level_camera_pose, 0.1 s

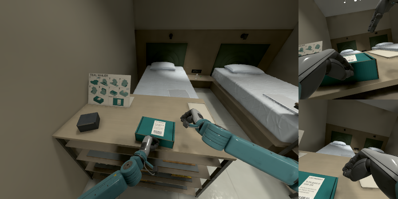R 187 397 397, -37 78 51, 47 -32 82, 0, tips 14 40 123, 22 50 125, 5 50 125. L 45 535 339, 58 69 44, 9 48 -87, 0, tips 15 -42 124, 21 -52 125, 4 -49 124. Base. Head 4 34. Camera 591, 0 56 83, 100 0 0
R547599349463578551547468582000t500500500i500500500m500500500 L511634335558569544509548413000t500500500i500500500m500500500 B500500500 E500500

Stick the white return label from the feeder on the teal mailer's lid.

Rt500502499i500498499 L512634338558569544509548413000t500497499i500503499
